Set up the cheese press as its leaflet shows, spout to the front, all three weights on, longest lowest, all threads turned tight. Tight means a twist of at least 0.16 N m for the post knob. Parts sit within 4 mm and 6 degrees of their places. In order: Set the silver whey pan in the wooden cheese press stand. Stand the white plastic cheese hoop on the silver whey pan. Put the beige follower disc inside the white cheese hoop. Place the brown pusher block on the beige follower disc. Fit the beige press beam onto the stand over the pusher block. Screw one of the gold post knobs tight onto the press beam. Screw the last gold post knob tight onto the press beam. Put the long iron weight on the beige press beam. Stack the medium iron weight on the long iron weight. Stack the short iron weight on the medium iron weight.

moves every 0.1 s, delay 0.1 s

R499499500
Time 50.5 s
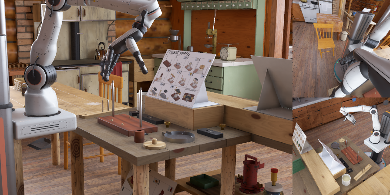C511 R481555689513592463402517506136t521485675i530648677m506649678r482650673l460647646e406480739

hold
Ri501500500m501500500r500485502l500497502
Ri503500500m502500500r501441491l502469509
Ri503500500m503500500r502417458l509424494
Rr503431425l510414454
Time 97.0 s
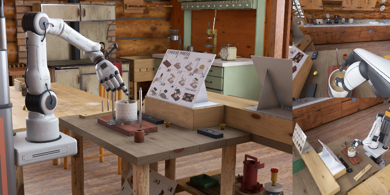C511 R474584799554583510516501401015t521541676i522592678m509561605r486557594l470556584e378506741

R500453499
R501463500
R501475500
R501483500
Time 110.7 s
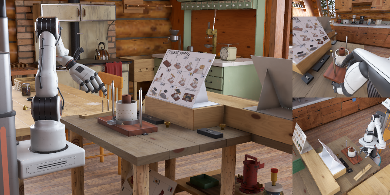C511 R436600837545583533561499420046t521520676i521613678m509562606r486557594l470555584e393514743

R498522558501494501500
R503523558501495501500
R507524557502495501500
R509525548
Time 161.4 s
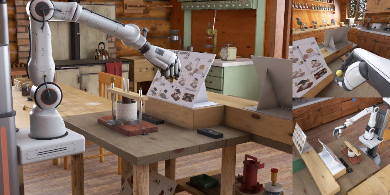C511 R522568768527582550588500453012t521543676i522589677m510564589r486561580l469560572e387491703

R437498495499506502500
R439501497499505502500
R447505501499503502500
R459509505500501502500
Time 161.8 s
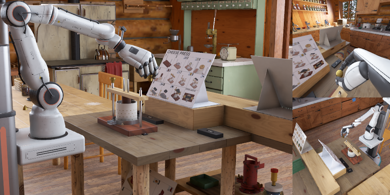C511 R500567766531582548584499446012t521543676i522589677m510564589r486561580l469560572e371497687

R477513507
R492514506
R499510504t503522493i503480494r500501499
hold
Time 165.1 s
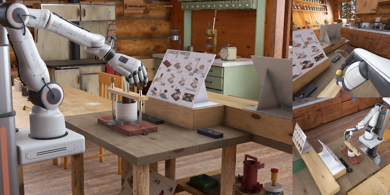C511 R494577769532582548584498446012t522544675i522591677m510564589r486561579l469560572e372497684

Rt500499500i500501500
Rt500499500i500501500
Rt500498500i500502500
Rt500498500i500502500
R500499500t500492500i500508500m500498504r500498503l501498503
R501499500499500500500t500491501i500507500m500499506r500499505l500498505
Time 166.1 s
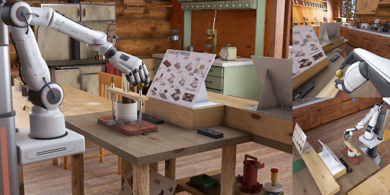C511 R494577769526589538584498446028t521533677i521601678m509562600r486558589l469556580e379494689

R505498506480500514500m500500503r500500503l501500502
R504499506480500514500m500500503r500498503l501500502
R504499504483499513500r500499502l501500502
R503499503487499510500m500500502
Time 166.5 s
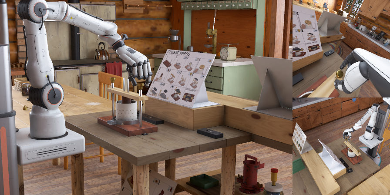C511 R495577770507599510584499446029t521532676i522601678m509562604r486558593l469556583e393491704

R502499502492500506500l501499501
Rm500500501
hold
hold
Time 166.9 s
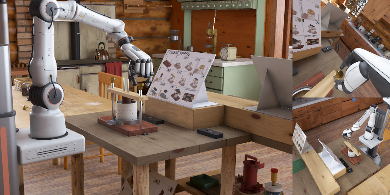C511 R495577771500600500585500447029t521532676i522601678m509562605r486557594l470555584e397491708

hold
R499499498t500502500i500498500
R499499498500499500500t500505500i500495500
R499499498
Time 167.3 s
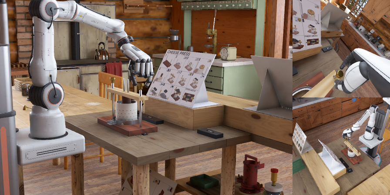C511 R495577770500600500585500447027t521533676i522601678m509562605r486557594l470555584e396491708

Rt500504500i500495500
Rt500503500i499495500
Rt500503500i499495500
Rt500504500i500495500
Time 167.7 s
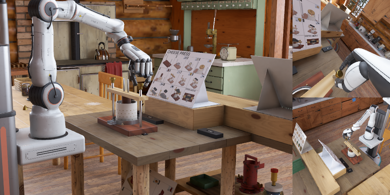C511 R495577770500600500585500448019t521538676i521595678m509562605r486557594l470555584e396491707

Rt500504500i501494500
Rt500504500i501494500
Rt500504500i500499499
Rt500503499i500494498
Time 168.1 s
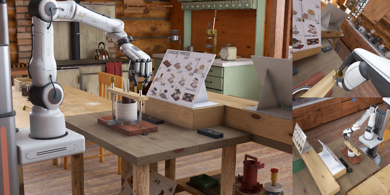C511 R495577770500600500585500447013t521542677i522591678m509562605r486557594l470555584e396491707

Rt501513496i502485495m500500496r500500497l500501498
R500499500t502521494i504476493r500500496l501500496
Rt502523493i504474492m500500495r500500496l501501496
Rm500500495r500500496l501501496
Rt502523493r500500496l501501497
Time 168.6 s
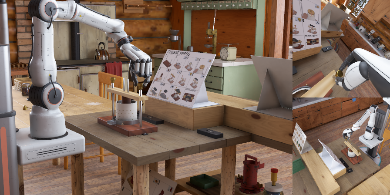C511 R495577770500600500585500447011t521543676i522589678m509562600r486557589l470557580e396491707

Rm500500496r500501496l500501497
Rm500500496r500501496l500501497
R499499500500504500500
R499499500500521500500m500500496r499501496l500501497
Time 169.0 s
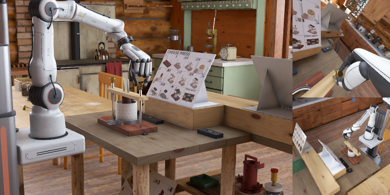C511 R495577770500600500584500446011t521543676i522589678m509563595r486558584l470558576e397491708

R499499500500540500500m500500496l500501497
R499499500500549501500
R499499501500548501500t502518495i503482494r500501499
R499500503500527501500t501506498i501494498m500500501r500500501l500500501
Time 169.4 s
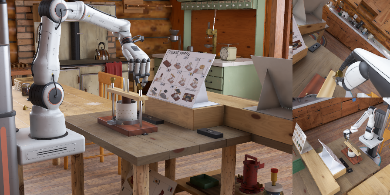C511 R495577770500600500542500409011t521543676i522589678m509563591r486558581l469559573e410494723

R497500506500506501500t500499500i500501500m500500502
R489499510500495501500t501498500
R481500514500493501500
R478501516501493500500t500497501i500494499
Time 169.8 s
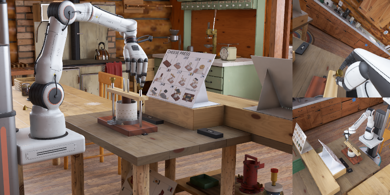C511 R491576773500600500534500406019t521543676i520603680m509563593r486558582l469559574e410494724

R483501518501493500500t500495501i501490498
R492501521501492501500t500490500i502494497m500499504r500499503l500499502
R502500522501492501500t500497500i502489497m500498505
R511499518501492500500t501494500i502499498m500497506l501497505
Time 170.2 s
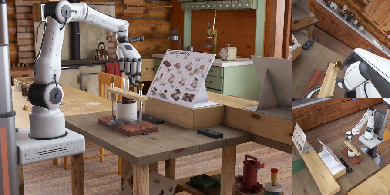C511 R486577780500600500542500409022t521535677i521597678m509562595r486558584l469558575e409494726

R516500510500492500500t501491500i501508500m500498505r500500503l501499504
R518499499501492500500t501492500i500511501m500500503
R517500488501493500500t500495500m499502506r500500503l501500502
R509499481501493500500i499505501r500500503l500500502
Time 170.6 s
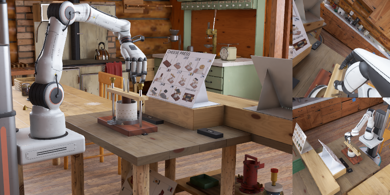C511 R493577784499600500552500415033t522527677i522603678m509560601r486557587l469557580e411494726

R501499479501493499500r500500503l500500502
R491499482501493499500i499504500m500501501r500500503l500500502
R483499487500493500500i498504500r500500503l501500502
R479499491500494500500r500500503
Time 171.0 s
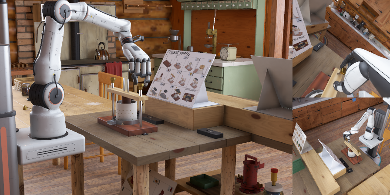C511 R493577776500600501561501421038t521527677i522610678m509562605r486557591l469557582e405492718

R479500493500494500500i498494500l501499502
R479500498500494500500i499490500
R481500505500493500500i501487500
R488500513500493500500i502486499
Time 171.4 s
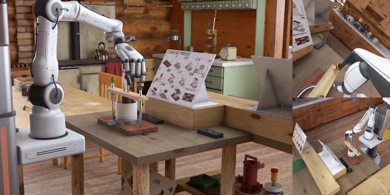C511 R485577774500600501569500427041t521526677i518615678m509562605r486557594l470556584e399491711

R495499517500493501500i503484499
R506499520500492501500i503485499
R515500518500491500500i503492499
R519501506501491500500
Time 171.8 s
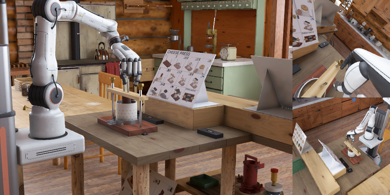C511 R485577782500600499576500435032t521526677i522599677m509562605r486557594l470556585e401491715

R520500494501492500500i500505500
R516498485501492500500i499507501
R508498482501493499500i499507501
R497499481501493499500
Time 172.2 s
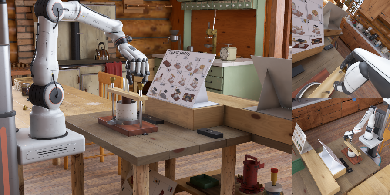C511 R492577779499600500583501444034t521527677i522602678m509562605r486557594l470556585e399491711

R489500482500493499500i498505501
R484500482500494500500
R482501485500494500500i498495500
R481501491500494500500i499490499
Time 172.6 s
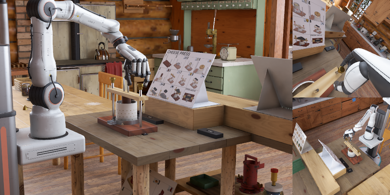C511 R488577772500600501588500453041t521527677i521616679m509562605r486557594l470556585e392491702

R481500499500494500500i500488499
R484500507500493501500i502486498
R489499515500492501500i503485498
R497499521500492501500i503486499
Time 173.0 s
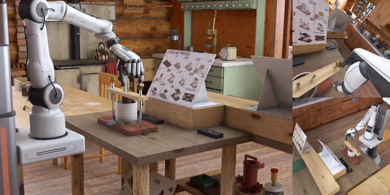C511 R480577772500600500592500462036t521526677i520606677m509562605r486557594l470556585e389492697

R507499523501491500500
R516501513500491500500i501499500
R521500502501492500500i500504501
R519500493501493500500i500506501
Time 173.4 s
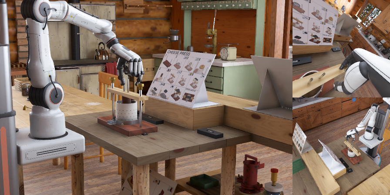C511 R485577779500600500596500472033t521527677i522599677m509562605r486557594l470556585e392491701

R514499486501493500500i499506501
R504499482501493499500i499505500
R496500481500494499500i498505500
R494500485500496500500
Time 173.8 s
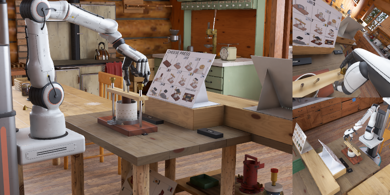C511 R489577773500600500599500485039t521527677i522612678m509562605r486557594l470556585e387492697

Ri498495500
R497500498500501500500i499491500
Ri500489499
R498501498i500487499
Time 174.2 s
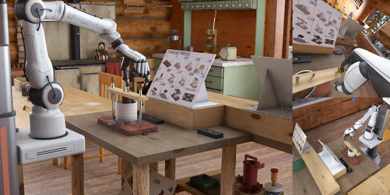C511 R489577772500600501599500486041t521527677i520615679m509562605r486557594l470556585e386492696

R498501498i501485499
Ri501485499
Ri501484498
Ri501482498
Ri502481498
Ri502480498
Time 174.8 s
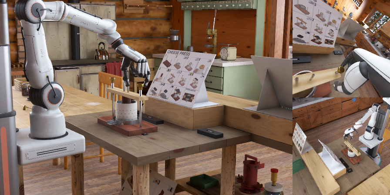C511 R489577771501600501599500486039t521526677i521612678m509562605r486557594l470556585e386492696

Ri502479497
R494500496500500501500i502478497
R490500490500498500500i502477497
R485501487500497500500
R480500491500497501500i503475496
R479500500500497501500i504475496
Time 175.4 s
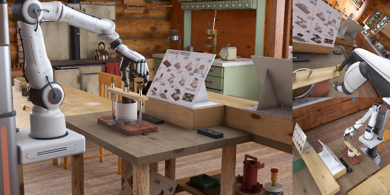C511 R485577766501600500599499489036t521526677i519606678m509561605r486557594l470556585e381494691

R481500510500496500500i504479496
R488500516500496500500i501500500
R496500519500496501500i499515503
R505500518500496501500i498517504
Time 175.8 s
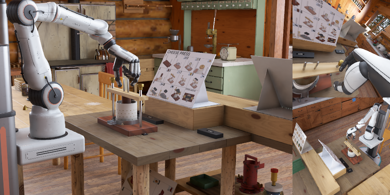C511 R479577773501600500600499494030t521527677i523593676m509562605r486557594l470556585e382494690

R516500513501496501500i498512502
R521500505501496501500i499505501
R520499496501497500500i499503500
R513499488501497499500
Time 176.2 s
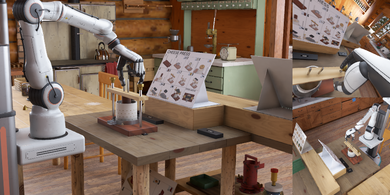C511 R487577776499600500600501500035t521527677i522604678m509562605r486557594l470556585e385492696

R504499482501497499500i499502500
R498500479500497499500i499502500
R494501477500498500500
R490501480500498500500i499491499
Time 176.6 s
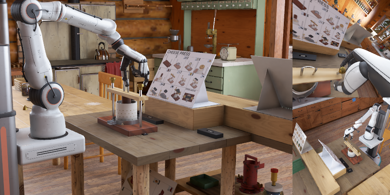C511 R488577770501600501600499505041t521526677i522616679m509562605r486557594l470556585e380494692

R485501485500498500500i499487499
R482500494500497500500i501484499
R481500504500497501500i503483499
R484500513500496501500i504482499
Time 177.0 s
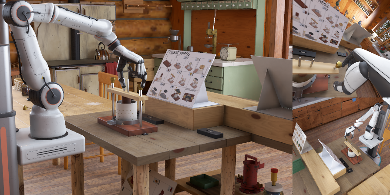C511 R483577765501600501600499508040t521526677i519613678m509562605r486557594l470556585e375496687

R490500522500495501500i503487499
R501501524499494501500
R513501517500495501500i500504501
R519500508501496500500i499507501
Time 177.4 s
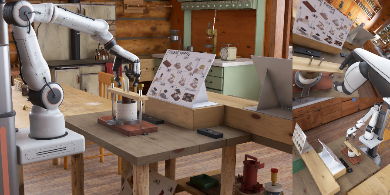C511 R481577773500600500599500514032t521527677i522598677m509562605r486557594l470556585e379494690

R520499499501496500500i499507501
R516499491501497500500i499504500
R508499484501497499500i499504500
R501500479500497499500
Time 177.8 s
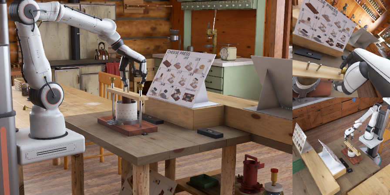C511 R488577773499600501598500520036t521527677i522606678m509562605r486557594l470556585e380494693

R497500476500497500500i498499500
R494501479500498500500i499492499
R488501483500498500500i500488499
R483501490500497500500i501485499
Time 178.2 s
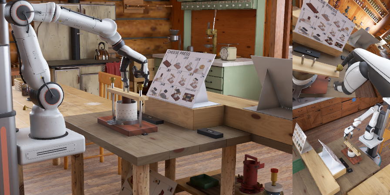C511 R487577764501600501597499526042t521527677i519618678m509562605r486557594l470556585e373496690

R480501499500497501500i503482499
R481501510500496501500i504482499
R486501520500495501500i504484499
R496501526500494501500t500503500i502498500
